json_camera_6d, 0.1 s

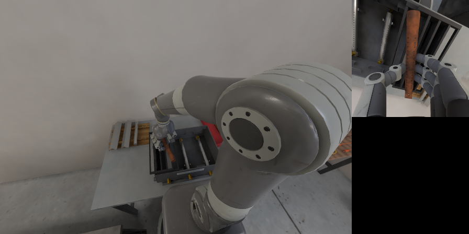R -66 148 687, -3 71 71, -89 30 -34, 18, tips 0 -22 175, 30 20 178, 0 20 178, -30 20 178. Base. Camera 788, 0 -70 -72
{"arm": {"position": [-0.066, 0.148, 0.687], "rotation": [0.458, 0.640, -0.617, -0.888, 0.304, -0.344], "gripper": 0.018, "thumb": [0.000, -0.022, 0.175], "index": [0.030, 0.020, 0.178], "middle": [0.000, 0.020, 0.178], "ring": [-0.030, 0.020, 0.178]}, "base": [0.000, 0.000, 0.000]}

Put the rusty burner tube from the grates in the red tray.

{"arm": {"position": [-0.030, 0.125, 0.698], "rotation": [0.435, 0.651, -0.622, -0.900, 0.282, -0.333], "gripper": 0.004, "thumb": [0.000, 0.004, 0.163], "index": [0.030, 0.005, 0.173], "middle": [0.000, 0.004, 0.172], "ring": [-0.030, 0.004, 0.172]}, "base": [0.000, 0.000, 0.000]}
